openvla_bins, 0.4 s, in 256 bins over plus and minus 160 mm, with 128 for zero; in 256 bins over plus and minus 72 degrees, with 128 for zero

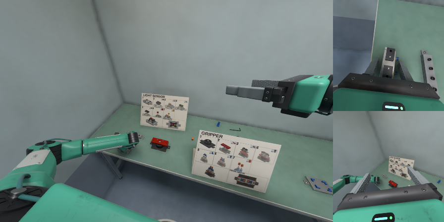R 201 -62 280, -51 -27 82, 86 -24 46, 110. L -334 267 835, -59 45 67, 38 -58 72, 57. Base. Head 15 40. Camera 1638, 0 -77 -64

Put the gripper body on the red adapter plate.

128 128 128 128 128 128 255 129 128 128 128 128 128 39 128 128 128 128 128
